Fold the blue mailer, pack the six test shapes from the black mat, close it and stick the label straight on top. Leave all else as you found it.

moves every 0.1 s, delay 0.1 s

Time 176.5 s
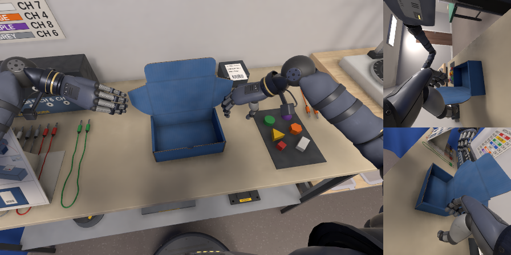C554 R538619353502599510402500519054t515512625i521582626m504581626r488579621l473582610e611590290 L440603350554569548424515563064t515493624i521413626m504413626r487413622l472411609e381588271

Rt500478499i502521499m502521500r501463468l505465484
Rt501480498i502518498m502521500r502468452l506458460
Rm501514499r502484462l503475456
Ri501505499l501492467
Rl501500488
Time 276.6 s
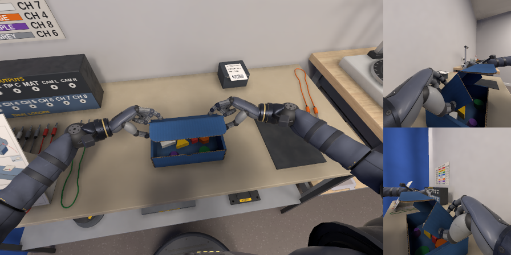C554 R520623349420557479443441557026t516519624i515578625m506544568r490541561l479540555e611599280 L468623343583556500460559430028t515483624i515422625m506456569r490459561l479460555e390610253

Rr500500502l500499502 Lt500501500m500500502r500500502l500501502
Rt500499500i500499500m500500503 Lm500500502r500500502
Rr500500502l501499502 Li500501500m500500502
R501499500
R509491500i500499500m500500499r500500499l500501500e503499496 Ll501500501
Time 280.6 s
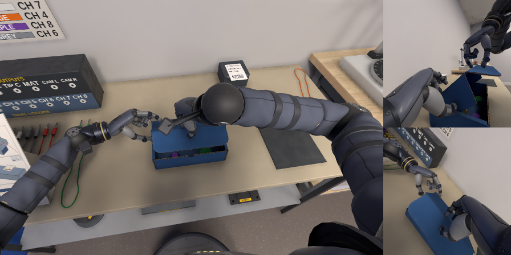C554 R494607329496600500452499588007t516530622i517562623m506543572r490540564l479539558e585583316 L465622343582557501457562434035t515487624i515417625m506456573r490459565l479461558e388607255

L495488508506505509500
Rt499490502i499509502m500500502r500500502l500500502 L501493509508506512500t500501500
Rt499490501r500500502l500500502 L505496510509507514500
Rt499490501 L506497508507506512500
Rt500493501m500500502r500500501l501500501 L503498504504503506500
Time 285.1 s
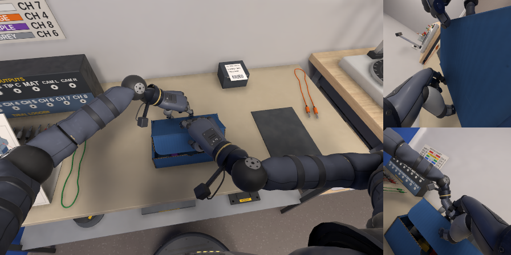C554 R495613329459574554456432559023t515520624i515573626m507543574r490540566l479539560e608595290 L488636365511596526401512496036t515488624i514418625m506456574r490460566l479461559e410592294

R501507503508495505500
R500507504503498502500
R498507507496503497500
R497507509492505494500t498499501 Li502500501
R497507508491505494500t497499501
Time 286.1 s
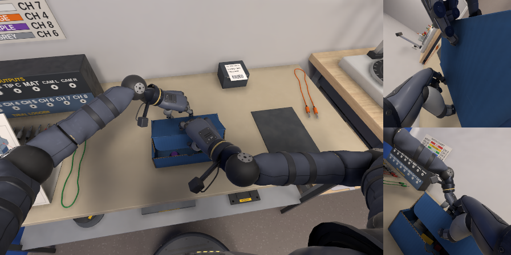C554 R494619332467583546454444568024t516519625i515574626m507543573r490540566l479539560e603595296 L488636366511596526401512496036t515488624i515417626m506456574r490460566l479461559e410592294

Rm499501503
Ri500499499 Li502501500
R501505504t496503499
R501507504500499500500m500502504
R501510503499499499500i500498500 Li502500499
R501512502498500498500t496504499
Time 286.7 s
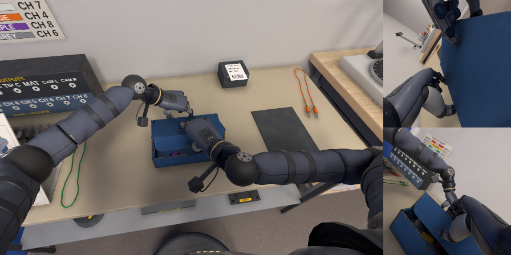C554 R494620331466583545453444568025t515519624i515574625m506543572r490540566l479539560e603595295 L488636366511596526401512496036t515488624i515418626m506456574r490460566l479461559e410592294

R501513502496501497500m500502505
R500513501494502496500i500497500m500501505
R500510499492502495500m500500503 Li502500501
R501508497490502494500t496506500i500496500m500499499
R501506498492502495500t497507500 Li501500501
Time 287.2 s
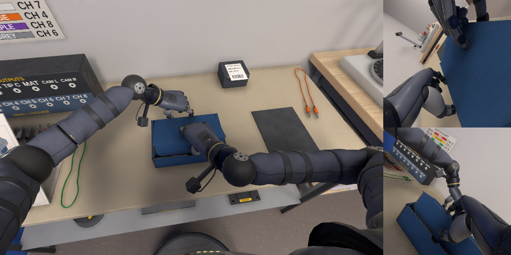C554 R494624330473589537452454575027t514518624i515575625m506544577r490540566l479539560e600596297 L488636365511596526401512496036t515488624i515418625m506456574r490460566l479461559e410592294

Ri501495500
Rt499507499i501494500m500500498
Rt499508499m500500499
Rt500506499i501496500 Li501501500
R500502500496500497500t500505499i501496499
R500501499490501494500
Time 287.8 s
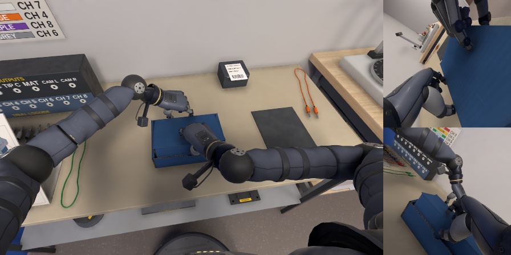C554 R495625329476591532452460578026t513519625i515576626m506544574r490540566l479539560e599596299 L488636365511596526401512496036t515488624i515418625m506456574r490460566l479461559e410592294

R500500498487501492500t500504499e488490518
R499500496487501492500t500502499
R500503496489501493500t501501499
R500506497492500495500t501499500i500495500
R500505499495500497500t501496501
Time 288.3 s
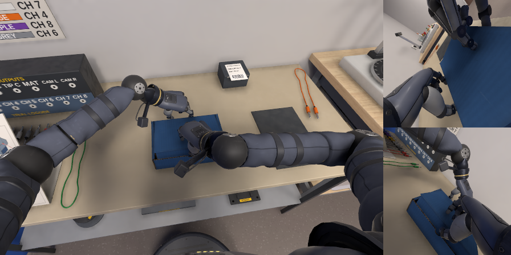C554 R495626327488598513450483585022t514523623i515575625m506544575r490540566l479539560e594592305 L488636365511596525401512497036t515488624i516418625m506456574r490460566l479461559e410592293

Rt501496501
hold
Rt500498500
Li499500500
R501504499498500498500i500497499
R500507499495500497500
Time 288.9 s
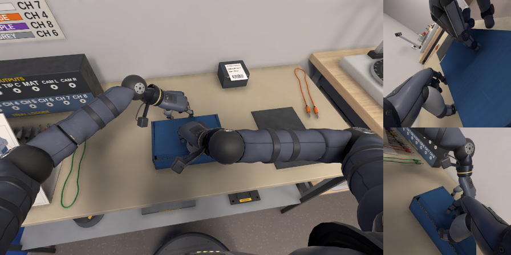C554 R495627326490599510449486585026t515518624i515575626m506544574r490540566l479539560e593592306 L488636365511596525401512497036t515488624i516418625m506456574r490460566l479461559e410592293

R500508500493500496500
R500508500493500496500
R499507500495500497500i500499500
R499506499497500498500
R500504499498499499500
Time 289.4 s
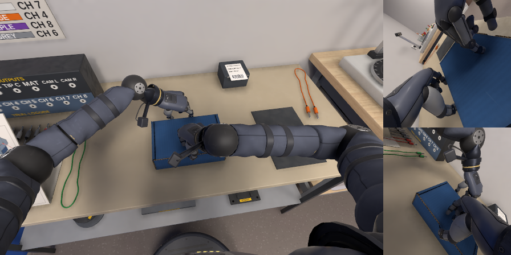C554 R495631326496600500449498586026t515518624i515574625m506544574r490540566l479539560e590592308 L488636365511596526401512497036t515488624i515418625m506456574r490460566l479461559e410592293

Ri500500501
hold
Ri500501500
Rt500502500i500497500 Lt500498500i500502500
R504494504500501499500t500505500i500496500 Lt500490500i500510500
R510483510501501500500 Lt500488500i500512500
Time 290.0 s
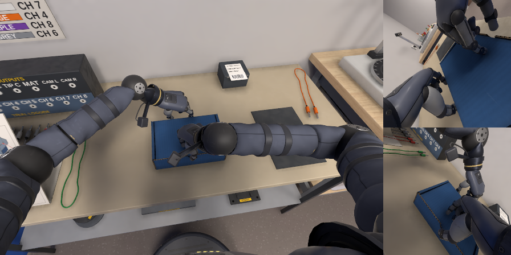C554 R495631326497600498448500586025t515519624i515573625m506544574r490540566l479539560e591592308 L488636365511596526401512497035t515488624i515419625m506456574r490460566l479461559e410592293

R515477517504502501500t500502500i500498500e515482502 Lt500498500i500502500
R519478521507503501500t501511498i502488497m500500498r500500499l500500499 Lt501487498i502513497m500500499r500499498l500500499
R523483527510505502500t500499500i500498500m499500500r500500501l500499500 L497492500t500498500i500503500m500500501r499500500l500500501
R527486533513506502500t501508498i501491498m500500499r500500499l500500499 L491480501500499500500
R529489536515507502500t500497501i499506501m500500501r500500501l500500501 L489474499498497501500t500497500i500503500m500500501r499500500l500500501
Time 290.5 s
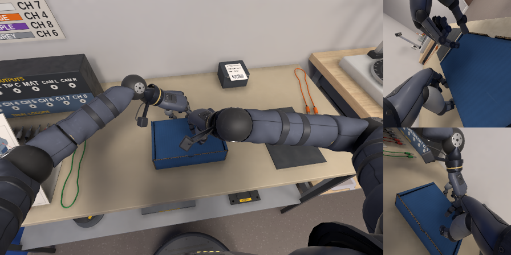C554 R505621338495599511454488588013t515526624i516565625m506544573r490540566l479539559e601584305 L487634365511596526401512497015t516475623i516432625m506457574r490460566l479461559e408590293

R529490537516507503500 L489475495496497502500t501480495i502520494m500500497r500500497l500500498
R530490537516507503500t499496501 L491478488492496502500t500501500i500501500m499500500r501500500l501500500
R530492537516507503500 L492479483489495503500t499505501i499494501m500500501
R529495537516507503500e515495486 L493481478486494505500m500500502l500500501
R530498537515507503500 L494483475484494505500i499494501
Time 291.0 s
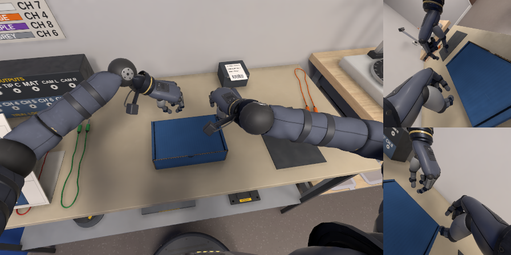C554 R521615360493591540467460585018t515524624i515569625m506544574r490540566l479539560e612581297 L481621359505599513401506487013t515473624i516434625m506457574r491460566l479461560e402583294

R530502538515507503500 L496489481488496504500e495488503
R530506538515507503500 L498495492
R530507538515507503500
R530508539515507502500
R529509538515507502500e494513498
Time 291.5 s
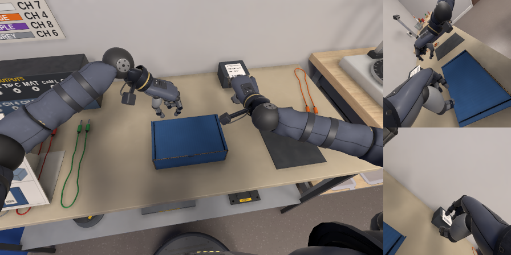C554 R538617382496576565480436574018t515524624i515570625m506544574r490540566l479539560e614585291 L480617352500600500402500482017t515476624i515431625m506457575r491460566l478461560e401580295

R528509537515507503500
R525511536513506503500
R520517534510505502500
R513523530508504501500
R505528525505502500500
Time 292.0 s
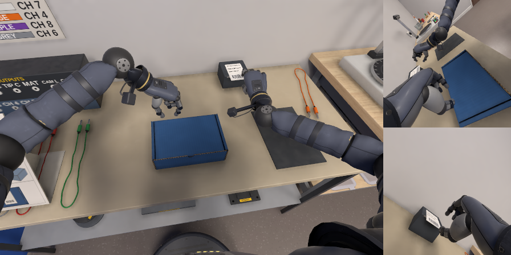C554 R552623402501560580491420559018t515524624i515570625m506544574r490540566l479539560e606594293 L480617352500600500402500482017t515476624i515431625m506457575r491460566l478461560e401580295

R501521516502501500500
R500508506
L500500499
hold
Rt500502500
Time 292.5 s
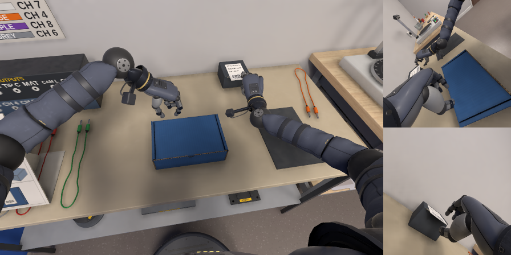C554 R552630408502557582491418557018t515524624i515570625m506544574r490540566l479539560e601598295 L480617352500600500402500482017t515476624i515431625m506457575r491460566l478461560e401580295

R499503506t500505500i500496500e496499505
R499508513e489501509
R498508515t500504500e487502509
R498504513t500504500i500496500
R498501512
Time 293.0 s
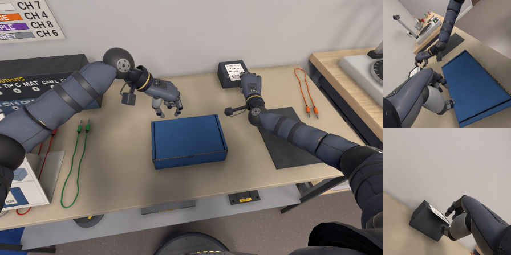C554 R552633413502557582492418557011t515529624i515566625m506544574r490540566l479539560e596598298 L480617352500600500402500482017t515476624i515431625m506457575r491460566l478461560e401580295

R498501512t500503500i500496500
R499501508t500503500i500496500
R499499503t500504500i500496500
Ri500496500
Rt500504500i501496500
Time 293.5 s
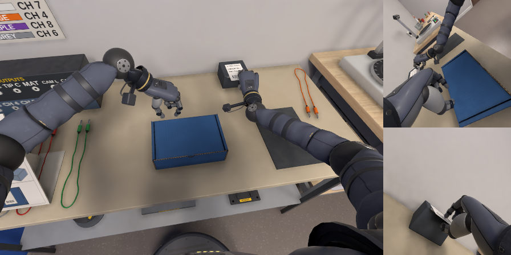C554 R551634417502557582492418557003t515534624i516560625m506544574r490540566l479539560e593599300 L480617352500600500402500482017t515476624i515431625m506457575r491460566l478461560e401580295

R501500500t500504500i501496500
Rt500504500i501496500
Rt500504500i500496500
Rt500504500i499500500
Rt500505500
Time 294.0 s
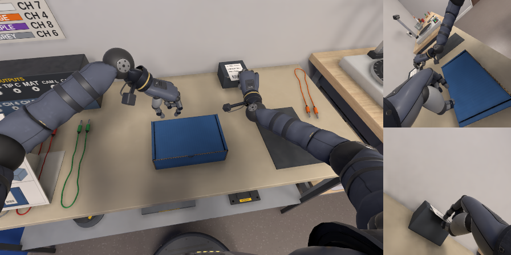C554 R551633417502557582492418557000t515537625i516556626m506544574r490540566l479539560e593599300 L480617352500600500402500482017t515476624i515431625m506457575r491460566l478461560e401580295

Rt501504499i501495499l500500499
R500494502t501508497i502488497m500500498r500500497l500500498
R500486503t502512495i503483494m500500497l501500497
R499480502t501513495m500500497r500500497
R499477501t501513495i503486494m500500497r500500497l501501497
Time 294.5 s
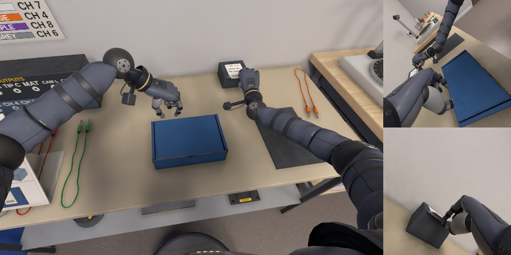C554 R551629418502557582492418557000t516541624i517552625m506544572r490540564l479539558e595597300 L480617352500600500402500482017t515476624i515431625m506457575r491460566l478461560e401580295

R499473502i502487495m500500497r500500497
R499468504m500500497l500500498e508486505
R499465507m500500497r500500497l500500498e507484507
R499465509m500500497l500500498e506484508
R499475506e503489506
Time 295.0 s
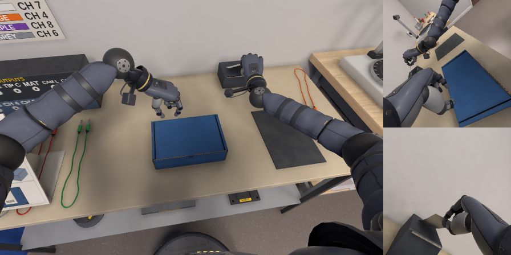C554 R551613421502557582492418557000t515542624i517552625m506544568r491540560l479540554e599590303 L480617352500600500402500482017t515476624i515431625m506457575r491460566l478461560e401580295

R499489502m500500497r500501497l500501498e501495502
hold
hold
Rm500501498r499501499l500501499
hold
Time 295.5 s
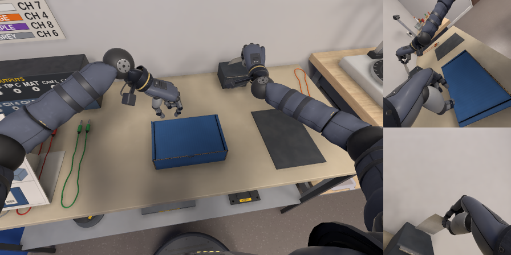C554 R551609422502557582492418557000t515542624i517552625m506544564r491541557l479541552e599589304 L480617352500600500402500482017t515476624i515431625m506457575r491460566l478461560e401580295

hold
R500501500r500502499
hold
hold
R489497482
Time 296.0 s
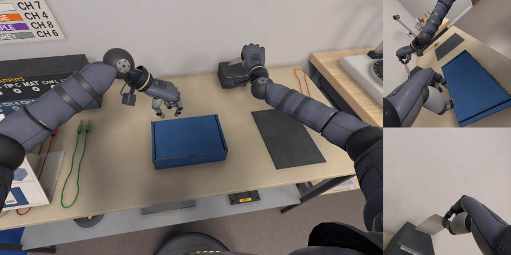C554 R551609422502557582492418557000t515542624i517552625m506545563r490543556l478542551e599589304 L480617352500600500402500482017t515476624i515431625m506457575r491460566l478461560e401580295

R478495464
R473494456
R473493457e508502491
R473494458e505502494
R473495459e502506494
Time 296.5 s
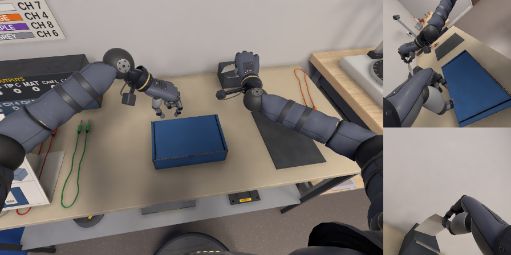C554 R539606402502557582492418557000t515542624i517552625m506545563r490543556l478542551e604591299 L480617352500600500402500482017t515476624i515431625m506457575r491460566l478461560e401580295

R473496458e499508494
R473495458e496509496
R474496459e493512497
R474499459e490514497
R474501460e488515497
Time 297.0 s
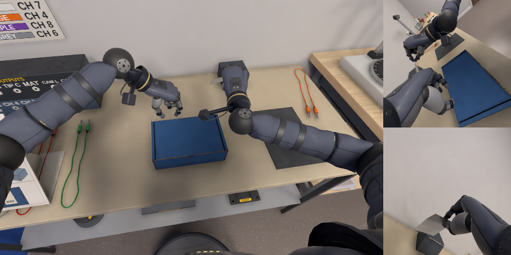C554 R524604380502557582492418557000t515542624i517552625m506545563r490543556l478542551e601596296 L480617352500600500402500482017t515476624i515431625m506457575r491460566l478461560e401580295

R475502461e485517497
R475503462e483519496
R475502462t503512496e480519496
R475503461e478519496
R475503461e477520495
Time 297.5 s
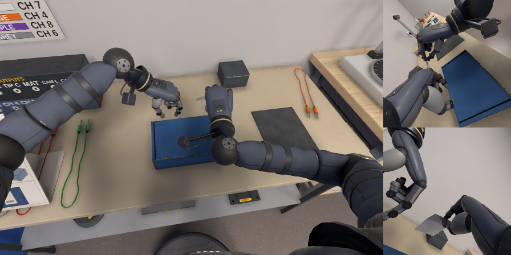C554 R511605358502557582492418557000t515542624i517552625m506545563r490543556l478542551e591606294 L480617352500600500402500482017t515476624i515431625m506457575r491460566l478461560e401580295

R476503462e475520493
R478502465e475519493
R486501478e483511495
R495501492e494504498
hold
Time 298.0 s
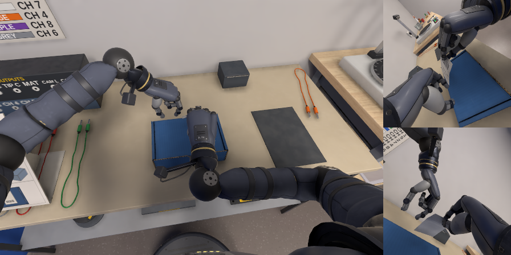C554 R501606342502557582492418557000t515542624i517552625m506545563r490543556l478542551e582614291 L480617352500600500402500482017t515476624i515431625m506457575r491460566l478461560e401580295

hold
hold
hold
R500502500500502504500
R501504500499505507500
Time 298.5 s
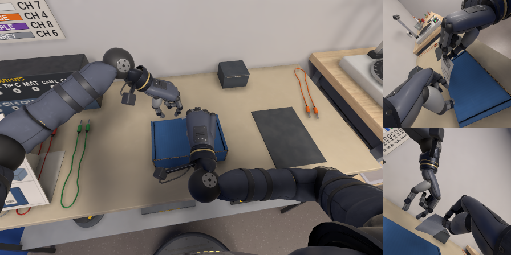C554 R501606342502557582492418557000t515542624i517552625m506545563r490543556l478542551e581614291 L480617352500600500402500482017t515476624i515431625m506457575r491460566l478461560e401580295

R501505500499506508500
R500505500499505508500
R500503500
hold
R500500500500500500500
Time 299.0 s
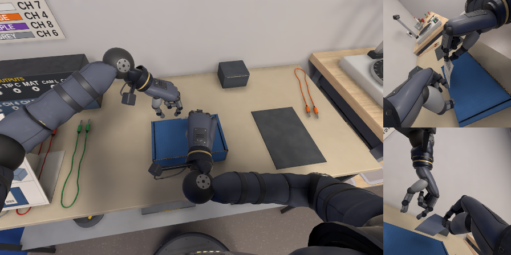C554 R501609342501558581506419558000t515542624i517552625m506545563r490543556l478542551e578617288 L480617352500600500402500482017t515476624i515431625m506457575r491460566l478461560e401580295

hold
R500501499
R501504496
R501508494
R501509496
R500508498
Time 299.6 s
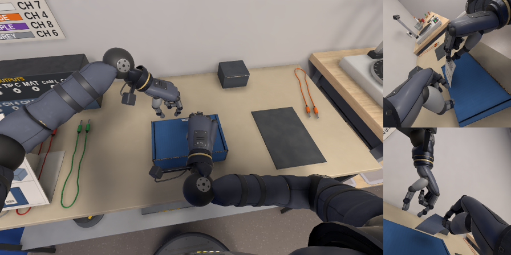C554 R501611340501559581506419558000t515542624i517552625m506545563r490543556l478542551e579618287 L480617352500600500402500482017t515476624i515431625m506457575r491460566l478461560e401580295

R500509495
R501513491e503501495 L501500500
R502516489e504502494 L509503500
R502518489e503503492 L518507501
R502520489 L521508501
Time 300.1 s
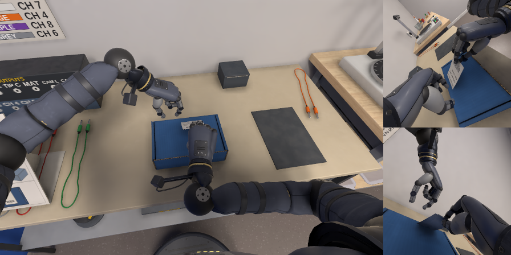C554 R502618336501558581506419558000t515542624i517552625m506545563r490543556l478542551e581619283 L483618352500600500402500482017t515476624i515431625m506457575r491460566l478461560e404581297

R502520491 L521507502
R501518494 L521507502
R500516496 L519507501
R500509498 L512505501
hold
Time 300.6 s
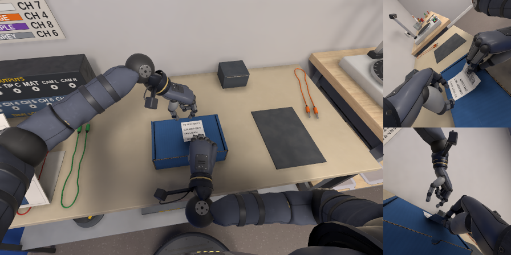C554 R502628332501558581506419558000t515542624i517552625m506545563r490543556l478542551e581620279 L493622353500600500402499482017t515476624i515431625m506457575r491460566l478461560e411583299

hold
hold
R500500500
Rt503509497i502490496 L501501499
R500499500t501503499i501497499 L507507500
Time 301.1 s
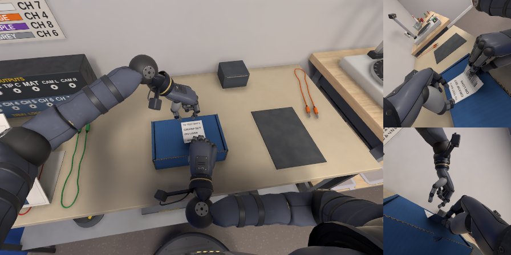C554 R502628332501558581506419558000t515542624i517552625m506545563r490543556l478542551e581620279 L494622353500600500402500482017t515476624i515431625m506457575r491460566l478461560e411583299

Rt500499500i500501500 L512513500
R500499500t500498500i500502500 L512515500
Rt500496500i499503500 L509515500
Rt500495500i499504500 L505514500
Rt500490500i499508500m500498503r500498504l500499501 L501511499
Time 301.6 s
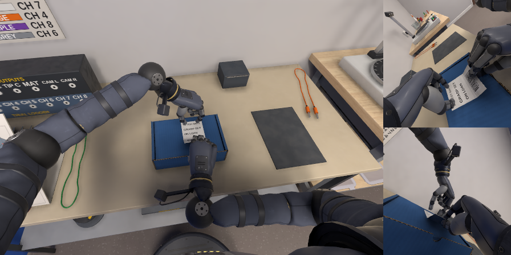C554 R502628332501559581506419558000t515539624i517554625m506545563r490543556l478542551e581620279 L499629353500600500402500482017t515476624i515431625m506457575r491460566l478461560e416586299

Rt500489500i499508500m500497505r500499503l501498505 L499502498
Rt500490500m500500506r500498507l500499504 L499494496
Rt500493500m500500504r500499504l500499503 L501493490
Rm500500503l500500502 L503496484
Rt501499500m500500502r500500502 L502503484
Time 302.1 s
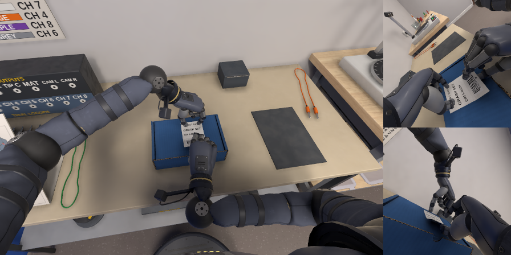C554 R502628332501559581506419558012t515526624i515563625m506543569r490541562l478540555e581620279 L499629350500600500402500482017t515476624i515431625m506457575r491460566l478461560e414587298

Rt501501501m500500502r500500502l500500502 L501508489
Rt501502501m500500502 L501511495
Rt501503501m500500502r500500502l500500502 L500511499
Rm500500502 L499511500
Rt500503500m500500502
